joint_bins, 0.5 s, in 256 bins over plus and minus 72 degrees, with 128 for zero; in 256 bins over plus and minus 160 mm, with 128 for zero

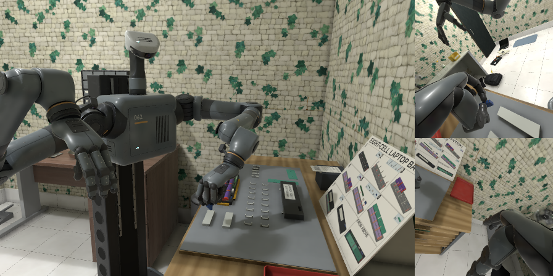R joints -13 66 50 119 -102 96 -172, 399 -404 237, 0 -1 -100, 100 -1 0, 96, tips 17 -13 122, 29 106 123, 6 107 125, -18 107 121. L joints 77 47 -73 109 109 -49 -30, 468 -84 81, -6 -9 -99, 15 98 -10, 0, tips 17 -36 108, 25 -54 109, 6 -45 64, -14 -42 56. Torso joints 600. Base. Camera 931 -696 461, -60 77 -22, 79 62 2

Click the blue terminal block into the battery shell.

128 128 128 128 128 128 128 255 128 128 128 128 128 128 128 128 128 128 128 128 113 141 143 123 160 93 75 0 128 128 128 128 128 128 128 128 128 128 128 128 129 128 128 128
